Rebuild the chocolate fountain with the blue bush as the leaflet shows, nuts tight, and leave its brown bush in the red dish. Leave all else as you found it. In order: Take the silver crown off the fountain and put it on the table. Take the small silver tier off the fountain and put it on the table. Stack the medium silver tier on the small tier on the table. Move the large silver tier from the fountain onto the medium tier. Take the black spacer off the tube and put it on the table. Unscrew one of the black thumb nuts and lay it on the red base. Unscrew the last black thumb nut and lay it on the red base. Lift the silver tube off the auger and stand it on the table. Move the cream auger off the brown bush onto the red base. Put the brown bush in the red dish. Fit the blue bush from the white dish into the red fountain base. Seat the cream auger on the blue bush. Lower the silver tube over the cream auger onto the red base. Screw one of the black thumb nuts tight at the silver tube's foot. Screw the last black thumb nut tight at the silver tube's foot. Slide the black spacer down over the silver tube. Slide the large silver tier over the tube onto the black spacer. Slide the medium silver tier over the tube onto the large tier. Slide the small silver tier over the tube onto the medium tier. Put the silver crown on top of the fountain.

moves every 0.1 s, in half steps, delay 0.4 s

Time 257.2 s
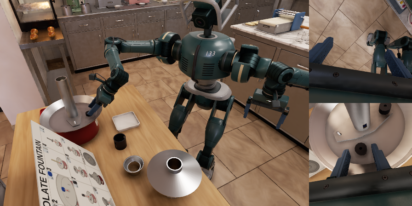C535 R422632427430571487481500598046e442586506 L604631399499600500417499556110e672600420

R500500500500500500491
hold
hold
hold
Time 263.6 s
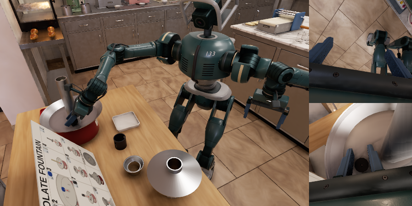C535 R402634410431571487481500598030e447591492 L604631399499600500417499556110e672600420

R429502496
R421502485
R454502484
R515500487e510490486
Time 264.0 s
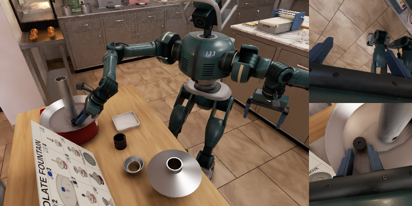C535 R413634412430570486481500598030e446589494 L604631399499600500417499556110e672600420

R570498502e500484503
R579498515
R547498518
R494498512
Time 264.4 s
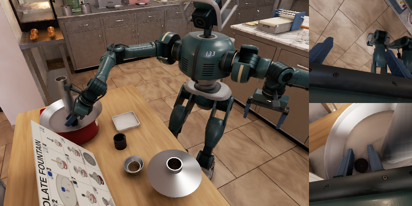C535 R401634411431571487481500598030e447591492 L604631399499600500417499556110e672600420

R444500500
R438502488
R465506485
R507504490
